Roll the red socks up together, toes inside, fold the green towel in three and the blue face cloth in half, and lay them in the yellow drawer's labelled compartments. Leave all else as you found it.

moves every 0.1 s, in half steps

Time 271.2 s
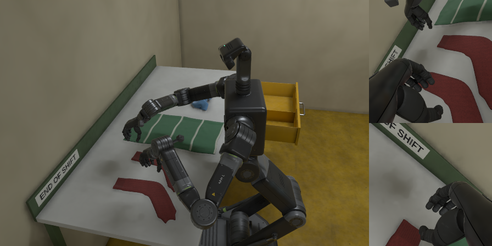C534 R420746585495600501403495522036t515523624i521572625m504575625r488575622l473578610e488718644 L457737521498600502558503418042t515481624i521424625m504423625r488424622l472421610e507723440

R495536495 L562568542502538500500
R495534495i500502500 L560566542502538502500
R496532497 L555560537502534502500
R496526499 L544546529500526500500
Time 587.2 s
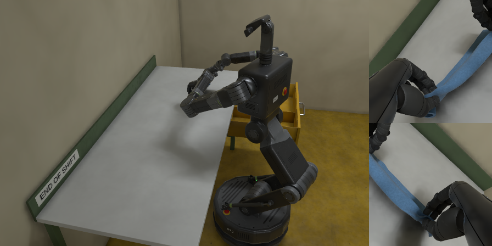C534 R527760769486599503403486519003t515538623i521556625m504556625r487552622l472554609e635705755 L505760729490599511567515427004t516462624i521444626m504443625r487449622l473448609e497727631

R494434501 L494436501e488468512
R494418499 L492420499e488464514
R495416493 L493416493e486462510
R502428476500504498500 L497426479500504498500e482470499
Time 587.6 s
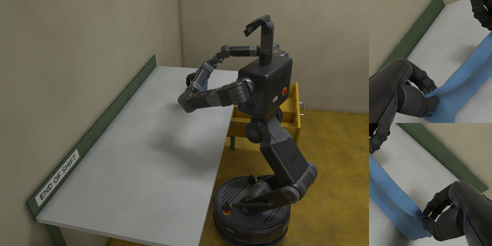C534 R526745769486599503403485519003t515538623i521556625m504556625r487552622l472554609e634700756 L503745728490599511567515427004t516462624i521444626m504443625r487449622l473448609e495720633

R509444455500508500500 L500444460500506498500
R518462436500510500500 L503462444500510500500
R522472425500510500500 L506476434500512500500
R521482430500510498500 L508484438498510500500
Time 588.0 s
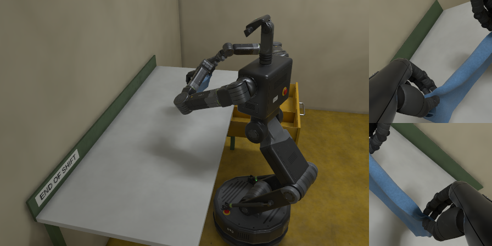C534 R530738756486599504405485526003t515538623i521556625m504556625r487552622l472554609e638698756 L504738717491599512562515423004t516462624i521444626m504443625r487449622l473448609e489718626

R516490448500508498500 L505490454498508500500
R509494471 L502492474
R504496488500502500500
hold
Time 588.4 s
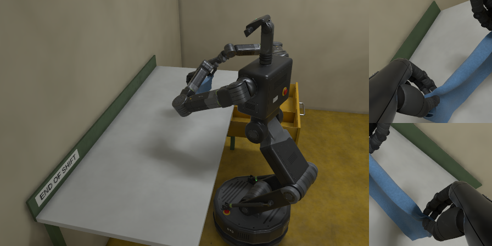C534 R531737751486599505405485529003t515538623i521556625m504556625r487552622l472554609e639698756 L505737713492599511560514421004t517462624i521444626m504443625r487449622l473448609e487719622

hold
R501498496
hold
hold
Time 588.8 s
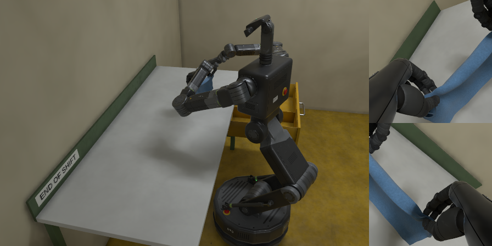C534 R532737751486599504405486529003t515538623i521556625m504556625r487552622l472554609e639698756 L505737713492599511560514421004t517462624i521444626m504443625r487449622l473448609e487719622

hold
B497497501
B492491503
B484483506
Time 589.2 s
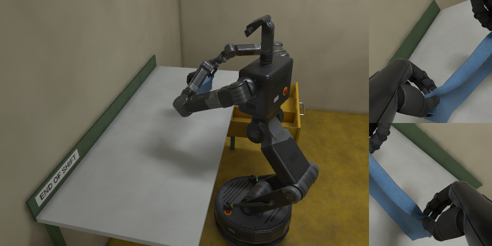C534 R533737751487599504405486528003t515538623i521556625m504556625r487552622l472554609e640698756 L507737712492599511560514421004t517462624i521444626m504443625r487449622l473448609e489719622

B477475509
B471468511
B466462513
B461458514
